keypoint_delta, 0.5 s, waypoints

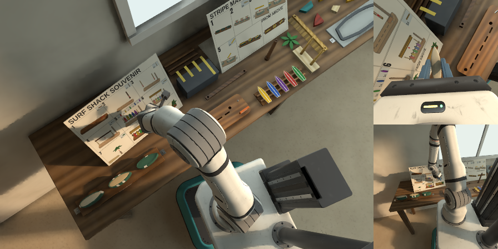R -88 1049 384, 18 86 48, 93 2 -37, 26. Base. Camera 1184, -1 96 30, 100 1 0

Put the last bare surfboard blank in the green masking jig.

R339548375562507467526506435 B500500500
